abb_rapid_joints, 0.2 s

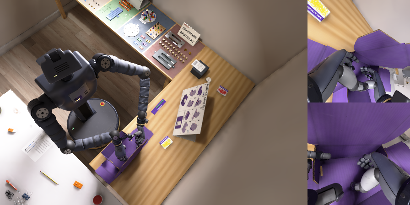R joints 34 12 -70 84 -4 -83 108, 527 -15 20, 16 18 -97, 81 -59 2, 58, tips 15 11 124, 21 84 125, 5 84 125, -12 84 121, -28 86 109. L joints 42 45 -85 86 21 7 146, 527 71 95, 5 -99 -11, -84 -10 53, 49, tips 15 -1 124, 15 -86 126, 6 -43 74, -10 -40 66, -21 -40 59. Torso joints 763. Base. Camera 702 -129 1683, -18 32 -93, 71 70 10
T_ROB_R: MoveAbsJ [33.9,11.6,-70.1,83.9,-4.4,-82.8,107.7], vmax, fine, tool0;
T_ROB_R: g_MoveTo 58.1;
T_ROB_R: Set_thumb [15.1,10.6,123.9];
T_ROB_R: Set_index [20.9,83.8,125.1];
T_ROB_R: Set_middle [4.6,83.7,124.9];
T_ROB_R: Set_ring [-11.8,84.4,121.4];
T_ROB_R: Set_little [-27.6,86.4,109.0];
T_ROB_L: MoveAbsJ [42.0,44.8,-84.6,86.1,21.1,6.7,145.6], vmax, fine, tool0;
T_ROB_L: g_MoveTo 48.6;
T_ROB_L: Set_thumb [15.0,-1.2,124.0];
T_ROB_L: Set_index [15.4,-86.5,125.9];
T_ROB_L: Set_middle [6.2,-43.2,74.4];
T_ROB_L: Set_ring [-9.9,-40.3,66.3];
T_ROB_L: Set_little [-21.0,-39.5,59.5];
Set_torso [762.5];
Set_base [0.0,0.0,0.0];

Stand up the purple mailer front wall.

T_ROB_R: MoveAbsJ [34.6,15.4,-69.4,93.2,-2.8,-87.8,105.9], vmax, fine, tool0;
T_ROB_R: g_MoveTo 47.1;
T_ROB_R: Set_thumb [15.1,19.6,123.9];
T_ROB_R: Set_index [20.9,77.8,125.1];
T_ROB_R: Set_middle [3.6,79.7,124.9];
T_ROB_R: Set_ring [-12.4,82.5,121.6];
T_ROB_R: Set_little [-27.6,84.4,109.0];
T_ROB_L: MoveAbsJ [43.0,44.6,-86.7,85.1,21.8,7.1,147.0], vmax, fine, tool0;
T_ROB_L: g_MoveTo 54.8;
T_ROB_L: Set_thumb [15.1,-1.3,124.1];
T_ROB_L: Set_index [9.4,-99.5,122.9];
T_ROB_L: Set_middle [6.1,-43.1,75.0];
T_ROB_L: Set_ring [-10.0,-40.3,66.3];
T_ROB_L: Set_little [-21.7,-39.5,58.9];
Set_torso [760.9];
